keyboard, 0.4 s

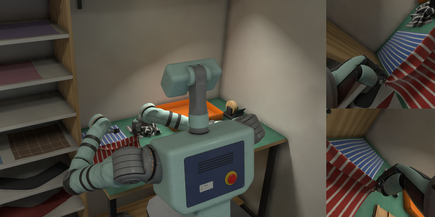R -106 911 1552, -4 100 8, -48 -9 87, 0, tips 13 35 103, 17 46 105, 3 44 105. L -289 911 1453, -4 100 8, 48 9 -87, 0, tips 10 -36 102, 18 -38 104, 7 -45 106. Base. Camera 1013, 1 44 90, 100 -2 0

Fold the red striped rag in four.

R> a1 f1 w2 L> a1 f2 w2
